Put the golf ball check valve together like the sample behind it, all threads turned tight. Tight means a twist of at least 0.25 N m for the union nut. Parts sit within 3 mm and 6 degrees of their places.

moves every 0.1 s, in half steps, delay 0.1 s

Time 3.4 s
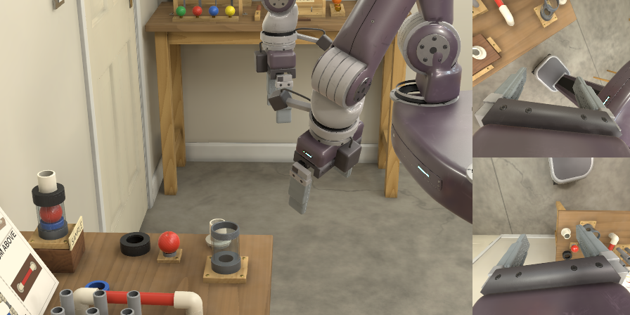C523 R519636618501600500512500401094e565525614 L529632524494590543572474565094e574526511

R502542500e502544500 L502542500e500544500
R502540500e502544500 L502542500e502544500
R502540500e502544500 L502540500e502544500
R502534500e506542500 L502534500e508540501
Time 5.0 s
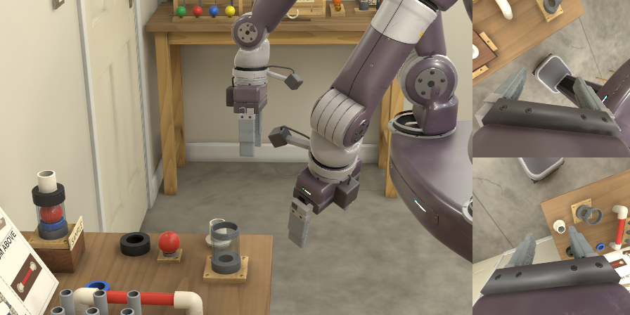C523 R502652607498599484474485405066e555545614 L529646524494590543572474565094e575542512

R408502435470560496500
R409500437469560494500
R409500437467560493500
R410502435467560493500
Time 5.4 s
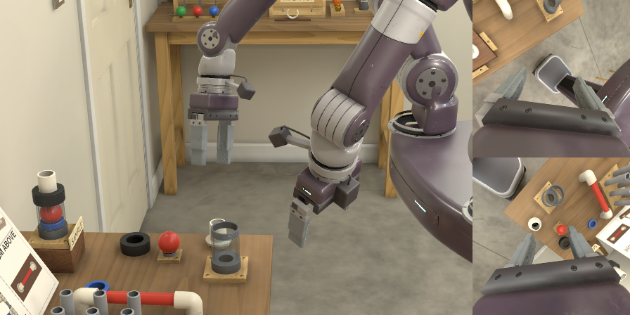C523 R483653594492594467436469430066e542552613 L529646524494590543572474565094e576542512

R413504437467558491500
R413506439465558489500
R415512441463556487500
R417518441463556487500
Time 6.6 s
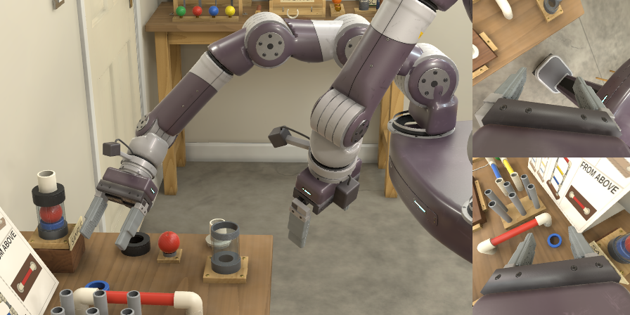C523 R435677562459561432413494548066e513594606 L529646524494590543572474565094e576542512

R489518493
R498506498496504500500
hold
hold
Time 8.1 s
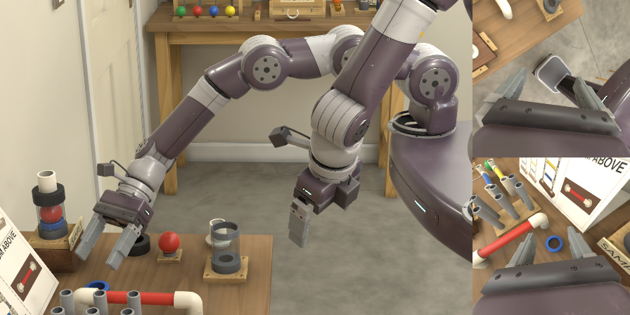C523 R432685559456558431416500554063e511607604 L529646524494590543572474565094e576542512

R499538492
R502524496
R500514498
R500510498
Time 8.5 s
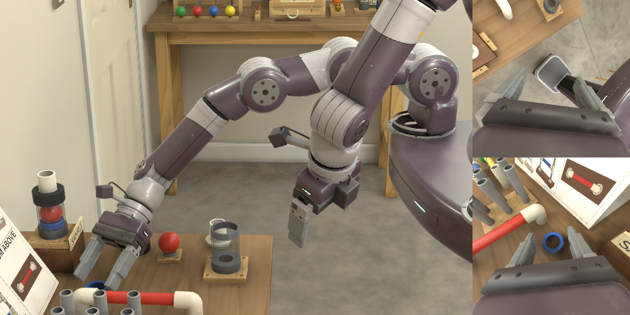C523 R432694557456558431416500554063e511615603 L529646524494590543572474565094e576542512

hold
hold
hold
R504498502500500500460
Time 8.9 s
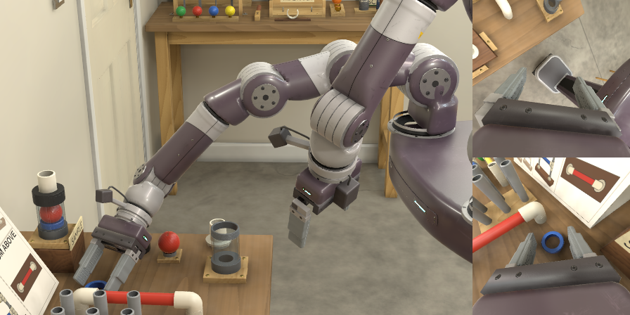C523 R431695557455557431416500554063e511617603 L529646524494590543572474565094e576542512

R504498502500500500460
R502498502500500500460
R502498500500500500490
R502492500500500500490
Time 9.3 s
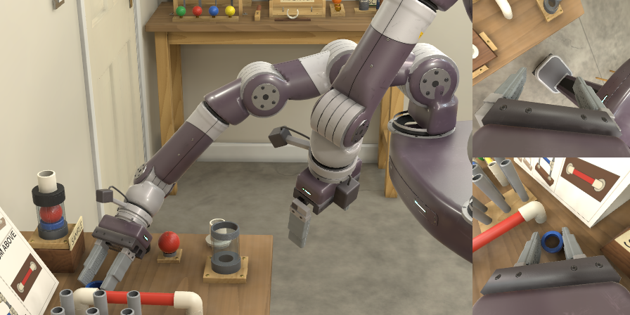C523 R432695557456558431416500554043e511617603 L529646524494590543572474565094e576542512

R506468503500500500490
R513440509
R526418518500502500500
R538410525
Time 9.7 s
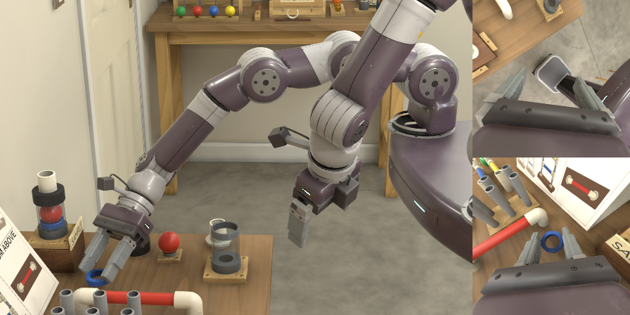C523 R433688558455557432416500555043e511610603 L529646524494590543572474565094e576542512

R557416533500502500500
R570432540
R582450545500502498500
R588464547
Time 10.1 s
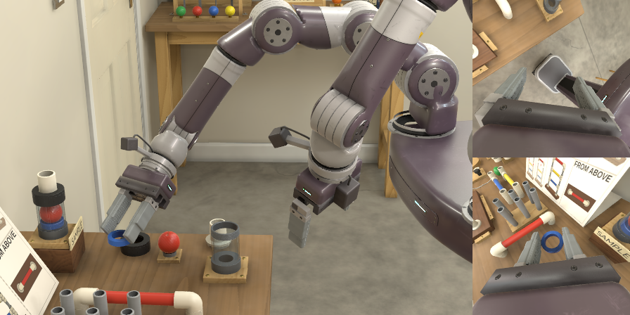C523 R444672566453557433418499557043e517588607 L529646524494590543572474565094e576542512

R594474548500502498500
R596482546
R598486544500502500500e535454529 Le498502500
R598490544
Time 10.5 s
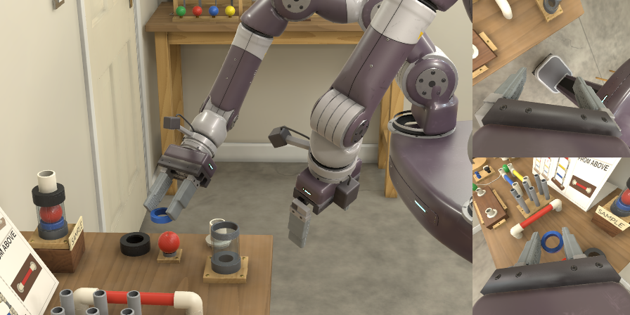C523 R464667576452557434419499559043e526575613 L529646524494590543572474565094e575542512

R598490540500502498500
R597490538
R599490536500502500500
R599492532
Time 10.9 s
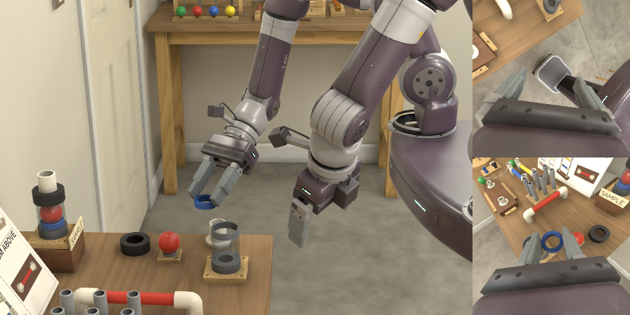C523 R484665584450558435420500560043e534566618 L529646524494590543572474565094e576542512

R594500520498502498500
R581510505
R545520490 L502500500
R512522481500500500500
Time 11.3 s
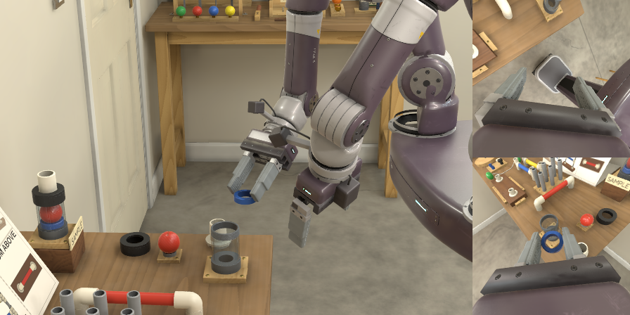C523 R501665587449557435421500562043e541563623 L529646524494590543572474565094e575542512

R497514484
hold
hold
R504498502
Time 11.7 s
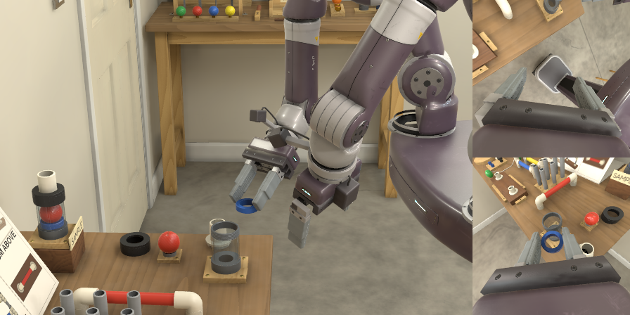C523 R501668585450557435421500562043e539566621 L529646524494590543572474565094e575542512

R502498498
R489498483
R473496468
R464498457
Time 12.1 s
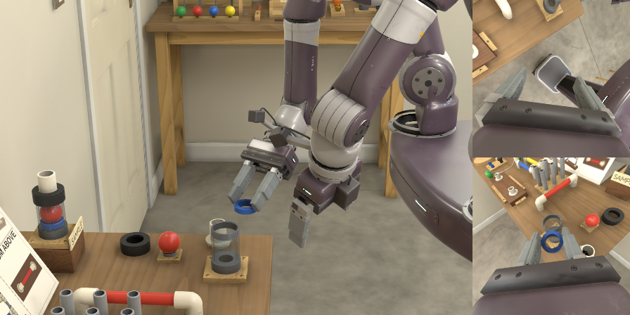C523 R499668582450557435421500562043e539566620 L529646524494590543572474565094e575542512

R462498455
R469498460
R480500472
R489506483
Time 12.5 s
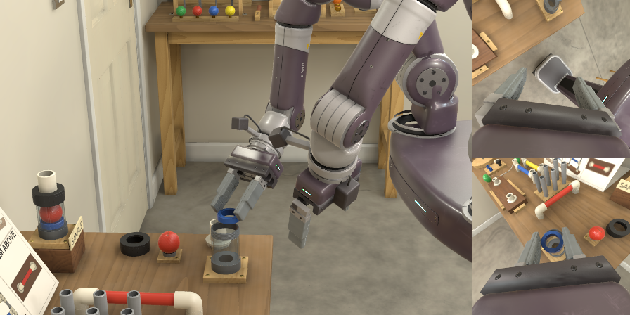C523 R491668574450557435421500562043e537567612 L529646524494590543572474565094e575542512

R493508493
R498510498
R502510500
R502510500
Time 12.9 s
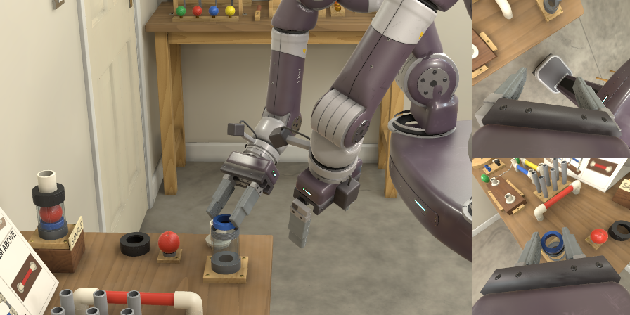C523 R490670572450557435421500562043e535569610 L529646524494590543572474565094e576542512

R502508500
R502506502
hold
hold
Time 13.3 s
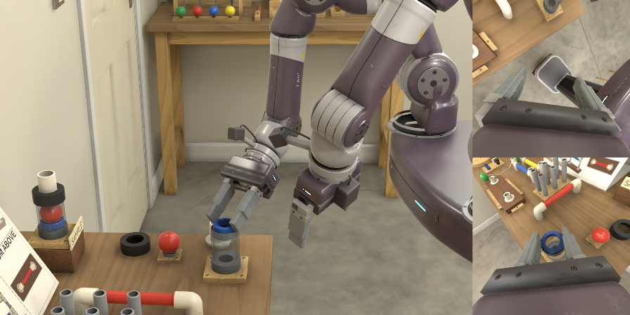C523 R490672572449557435421500562043e534571610 L529646524494590543572474565094e576542512

hold
hold
R502500500500500500517
hold
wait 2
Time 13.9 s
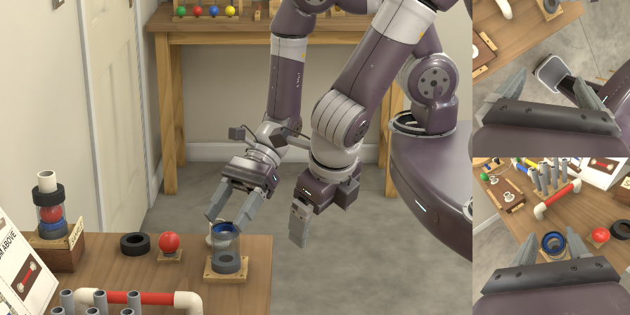C523 R490672572449557435421500562060e534571610 L529646524494590543572474565094e575542512

R507488509
R518470523
R516454543502500500504
R499446558504498498500
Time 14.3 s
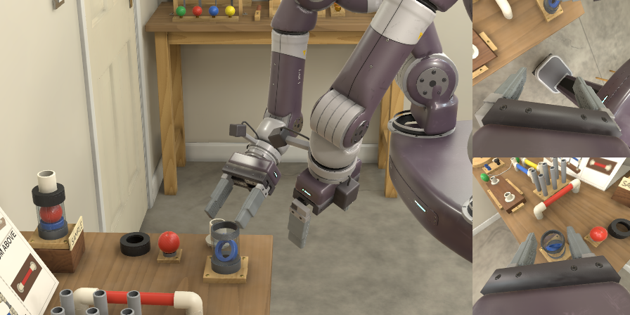C523 R491670574449557435421500562060e536569612 L529646524494590543572474565094e576542512

R469456563504494496500
R436480555506494496500
R414504547506494496500
R407518540506494498500
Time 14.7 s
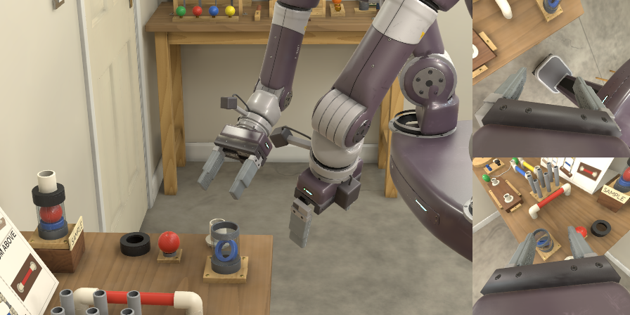C523 R486662586452560436420500559064e538562620 L529646524494590543572474565094e575542512

R416536529506494498500
R433554514506496498500
R456558500504498500500
R475548492502498500500
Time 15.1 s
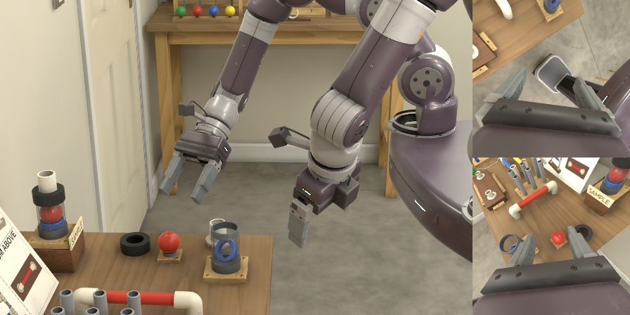C523 R468669592457563436417501556064e527572623 L529646524494590543572474565094e576542512

R491528491
R500512494
hold
R502498500
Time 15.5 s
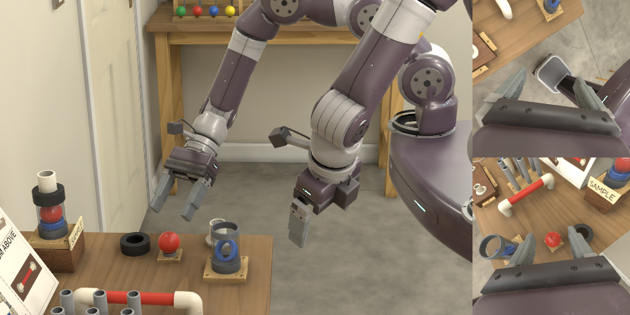C523 R464677591458564436416501555064e523579623 L529646524494590543572474565094e576542512

hold
hold
R511468493502498500500
R523440488506492502500
R535444483518474505500
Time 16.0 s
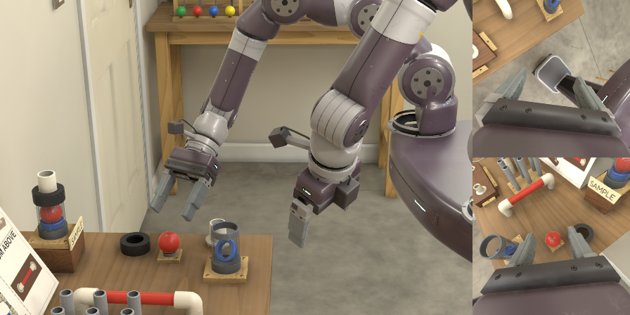C523 R465675590459564436416500554064e524577622 L529646524494590543572474565094e576542512

R541468483529456506500
R543484482535446507500
R543490486539442507500
R543492486539442507500
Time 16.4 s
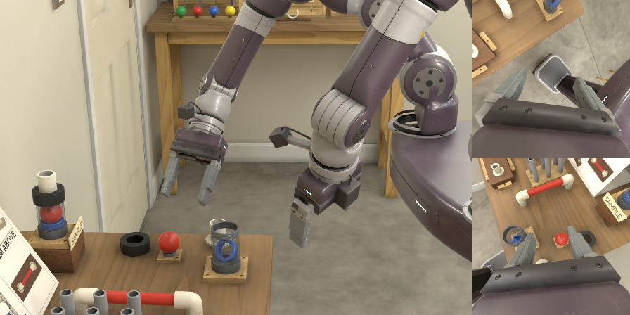C523 R473667587472574439405489530064e529567618 L529646524494590543572474565094e576542512

R545494486539442507500
R545496488539442507500
R543496490539442507500
R541496491537442507500
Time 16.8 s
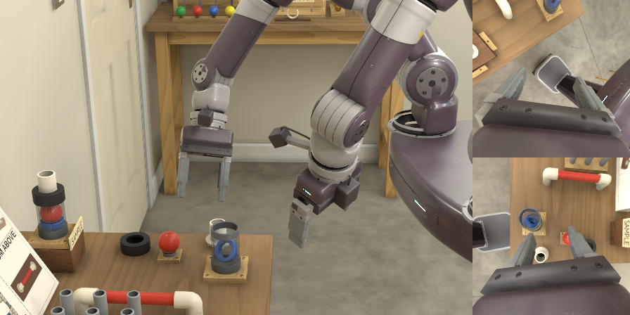C523 R481666584491588454403482485064e533562612 L529646524494590543572474565094e576542512

R541498491537442507500
R542498493539442507500
R540502495539444507500
R538510495537446507500
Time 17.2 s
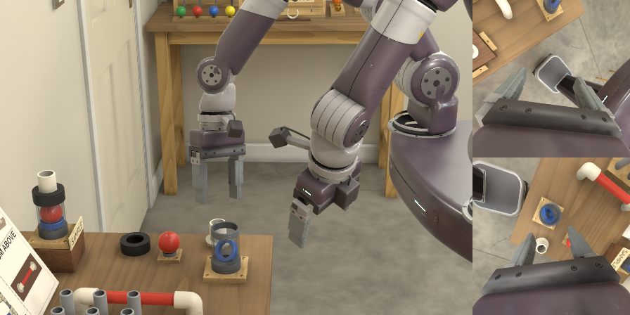C523 R489665582500597477419487442064e537558603 L529646524494590543572474565094e576542512

R532518495533452507500
R522528496520468504500
R514534497
R508524499
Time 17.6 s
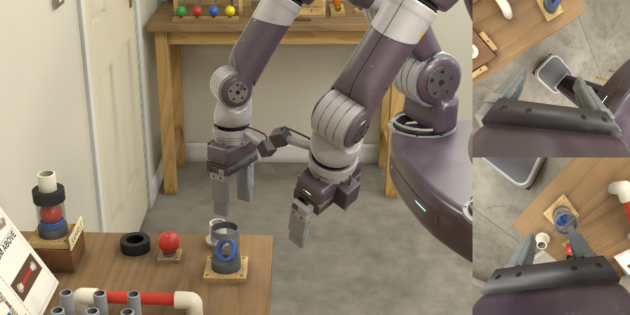C523 R496669581500600500443500418064e539558595 L529646524494590543572474565094e576542512

R504508502500500500500
hold
hold
R502498500
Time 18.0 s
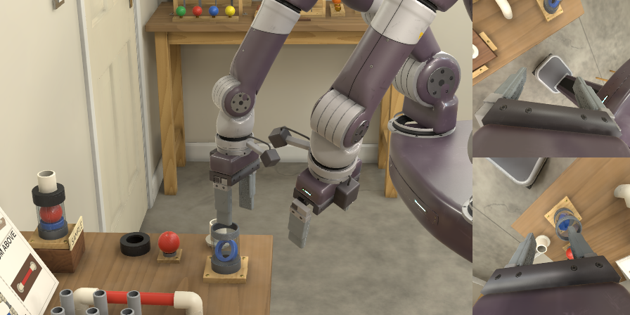C523 R497673581500600500444500417064e538560595 L529646524494590543572474565094e576542512

R502502500
R502508500
R502510500
R500510502
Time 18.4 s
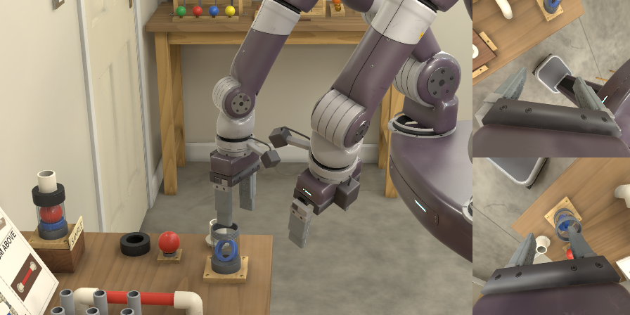C523 R497673581500600500444500417064e537560594 L529646524494590543572474565094e576542512

R502510502
R502510500
R502510500
R502510500
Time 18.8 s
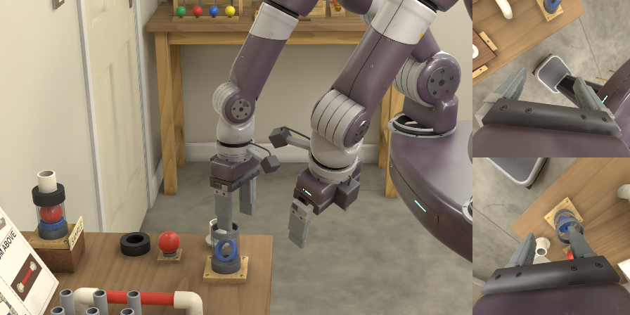C523 R497676581500600500444500417064e536562594 L529646524494590543572474565094e576542512

R502510502
R502510502
R500510502
R500510500
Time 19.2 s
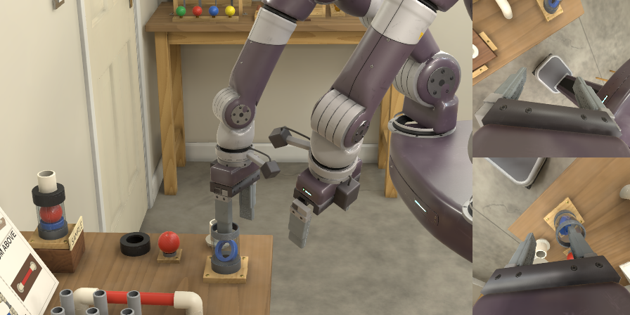C523 R497678581500600500444500417064e535563593 L529646524494590543572474565094e576542512

R502510500
R502510500
R502510502
R502508504
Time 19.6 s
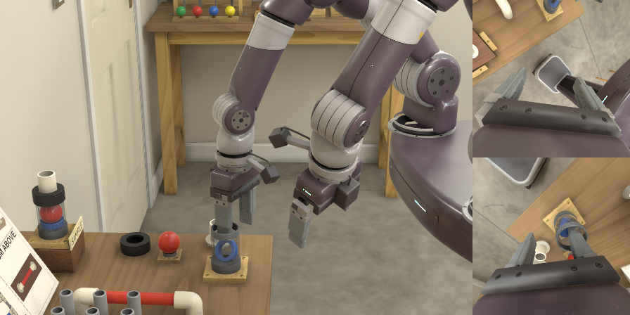C523 R496681581500600500444500417064e534565593 L529646524494590543572474565094e576542512

R504508504
R506506505
R507504507
R507502509
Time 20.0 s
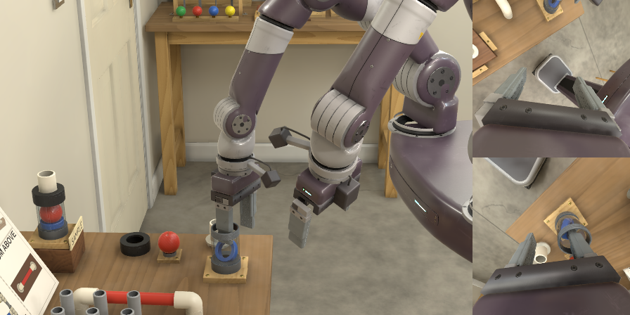C523 R497683581500600500444500417064e533566593 L529646524494590543572474565094e576542512

R507504509
R507508507
R502498502500500500500
R504496502
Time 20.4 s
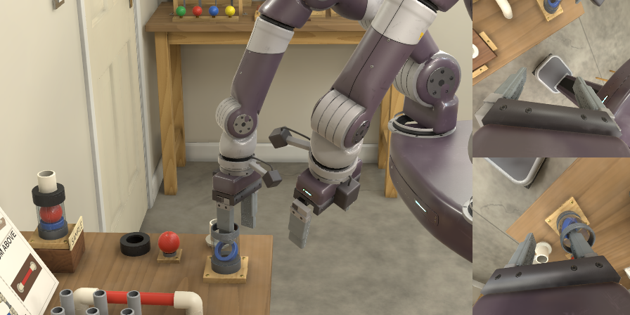C523 R497683582499600499444499417065e533566594 L529646524494590543572474565094e576542512

hold
hold
hold
hold
R504498504
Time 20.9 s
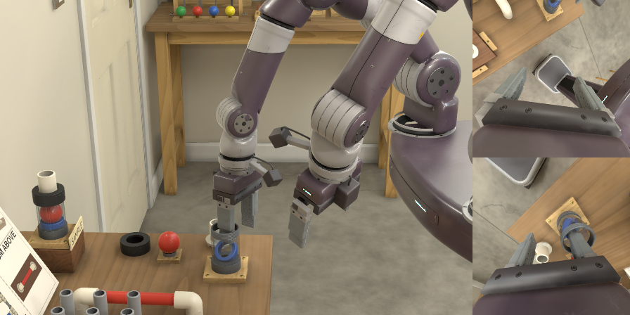C523 R497683582499600500444499417065e533565594 L529646524494590543572474565094e576542512

R504498506502500498500
R506500505
R506500505
R507502507
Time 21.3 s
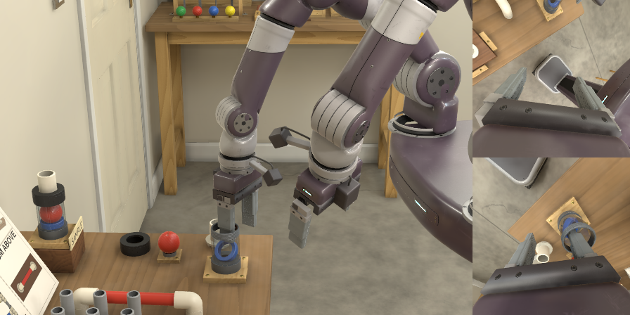C523 R498683583500600500444500417065e533565594 L529646524494590543572474565094e576542512

R507502507
R507504507
hold
hold
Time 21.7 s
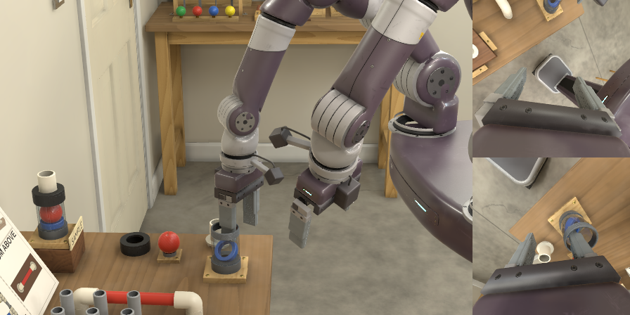C523 R498682583500600500444500417065e533565594 L529646524494590543572474565094e576542512

hold
R502502502
R500500500
R498500498
R496502494
R495504492
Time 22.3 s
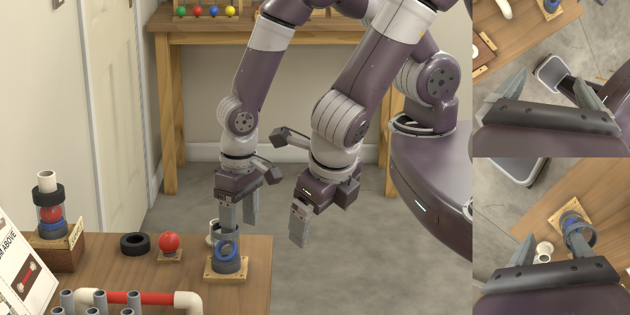C523 R498682583500600500444500417064e533565594 L529646524494590543572474565094e575542512

R498508496
R500508500
R502508502
R506506503
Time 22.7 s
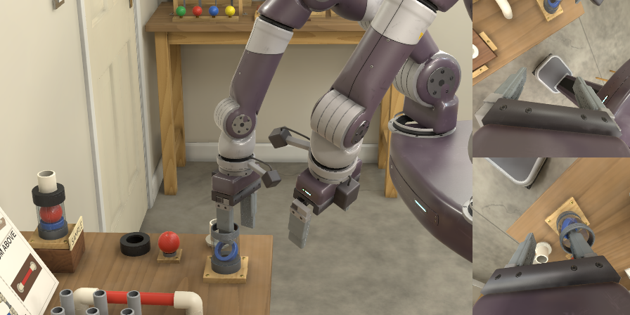C523 R497683582500600500444500417065e532566593 L529646524494590543572474565094e575542512

R506506505
R509506507502500498500
hold
R509506507
